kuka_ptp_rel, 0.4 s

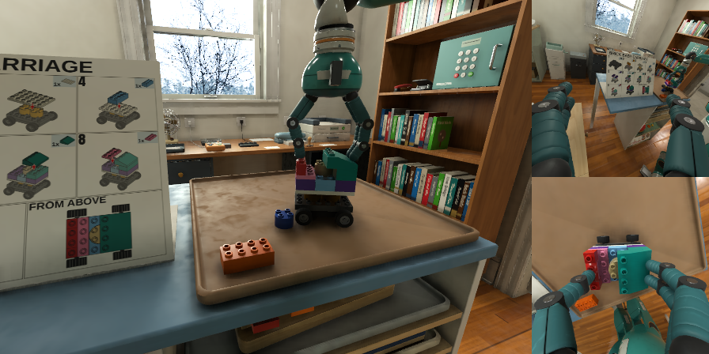R joints 77 100 -68 110 -78 84 -10, 383 -425 1005, 0 -1 -100, -78 -62 1, 71, tips 0 -45 146, 12 43 148, -12 43 147. L joints 18 63 43 88 -59 88 -121, 421 457 1197, 58 -79 -19, -76 -61 22, 126, tips 0 75 145, 12 -74 147, -12 -74 147. Torso joints 480. Base. Head -45 17. Camera 173 -65 1081, 67 -68 -29, -71 -70 0

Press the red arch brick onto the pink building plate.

R: PTP_REL {A1 -2.07, A2 6.22, A3 -0.18, A4 2.95, A5 1.69, A6 -2.11, A7 -3.47}
R: GRIP(51.8)
R: SET_thumb({thumb_x 0.0, thumb_y 2.2, thumb_z -1.6})
R: SET_index({index_x 0.0, index_y -1.2, index_z -1.0})
L: PTP_REL {A1 -0.07, A2 -0.06, A3 -0.02, A4 -0.09, A5 -0.02, A6 0.06, A7 -0.09}
